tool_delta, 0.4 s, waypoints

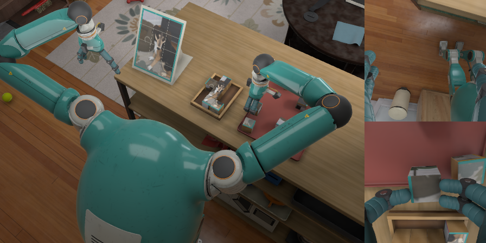R 229 1124 753, 1 100 -1, -53 -1 -85, 33, tips 0 -26 129, 12 25 130, -12 25 130. L -343 947 829, 0 100 0, 90 0 -43, 126, tips 0 75 145, 12 -74 147, -12 -74 147. Base. Camera 1191, -4 85 52, 100 5 0

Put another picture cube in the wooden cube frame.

R408506475501501425485t500506498i500495499m500495499 L500500500500500500500 B500500500
